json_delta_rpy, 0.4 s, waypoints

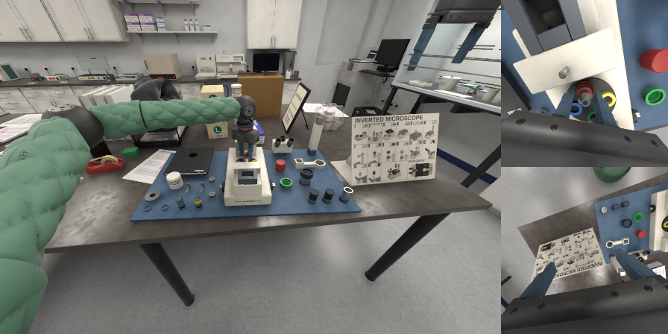R 678 -528 1377, 0 0 -100, 0 100 0, 110. L 797 -1 1003, 0 0 -100, -50 -86 0, 35. Base. Head -1 36. Camera 150 -6 1415, 80 -2 -60, -3 -100 0

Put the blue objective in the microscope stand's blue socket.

{"right": {"position": {"x": 0.2, "y": -1.2, "z": -0.5}}, "left": {"position": {"x": -1.8, "y": 0.9, "z": 27.5}, "grip": 0.38}, "base": {"forward": 0.1, "left": 0.1, "turn_left": 0.0}}
